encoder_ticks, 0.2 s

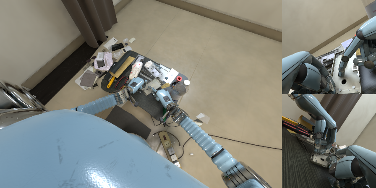R joints 49 39 -61 89 -2 -8 45, 533 63 272, 4 24 -97, 60 77 21, 0, tips 34 119 86, 32 167 127, 6 63 69, -9 58 62, -21 58 56. L joints 12 31 -18 108 -19 -30 56, 543 170 291, 12 -15 -98, -99 1 -12, 0, tips 17 -80 126, 20 -96 128, 5 -70 80, -10 -63 68, -21 -61 60. Torso joints 14. Camera 275 28 925, 31 19 -93, 52 -86 0
2606,2490,1353,3063,2025,1958,2555,0,34,119,86,32,167,127,6,63,69,-9,58,62,-21,58,56,2183,2396,1838,3280,1830,1712,2690,0,17,-80,126,20,-96,128,5,-70,80,-10,-63,68,-21,-61,60,14

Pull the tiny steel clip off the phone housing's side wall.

2631,2491,1321,3057,2043,1913,2561,0,34,119,86,29,149,135,6,63,69,-10,58,63,-20,58,56,2185,2394,1838,3275,1830,1713,2690,0,16,-82,126,20,-96,128,5,-68,78,-10,-63,68,-20,-61,60,14
